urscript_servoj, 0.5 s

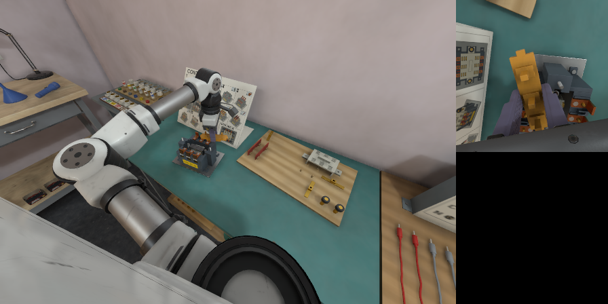R joints -81 100 81 100 78 96 56, 678 245 133, 1 0 -100, -97 -23 0, 27. Torso joints 610. Base. Head 20 47. Camera 245 27 551, 64 23 -73, 34 -94 0
servoj([-1.4069, 1.7454, 1.4185, 1.7540, 1.3694, 1.6802, 0.9703])
rq_move(192)
set_torso([0.610])
set_base([0.000, 0.000, 0.0000])
set_head([0.3449, 0.8203])

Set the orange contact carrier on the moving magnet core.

servoj([-1.5322, 1.7078, 1.4139, 1.7339, 1.4144, 1.7006, 1.4099])
rq_move(212)
